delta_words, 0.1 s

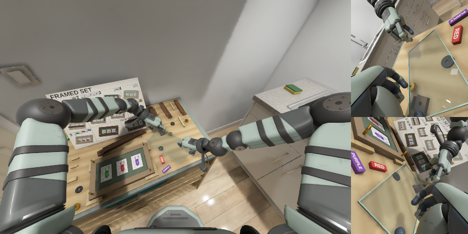R 48 550 283, -14 98 14, -82 -20 54, 28, tips 13 11 90, 13 67 91, 5 36 63, -8 34 56. L -103 540 396, 10 99 3, -98 10 20, 28, tips 13 -11 91, 13 -68 92, 5 -36 62, -9 -34 55. Base. Head 0 47. Camera 1449, 0 73 68, 100 0 0

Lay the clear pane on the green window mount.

R left 1 down 5 tipaway 0 close 1t500500500i500500500m500500500r500500500 L left 1 down 5 tipaway 0 close 1t500500500m500500500r500500500 B500500500
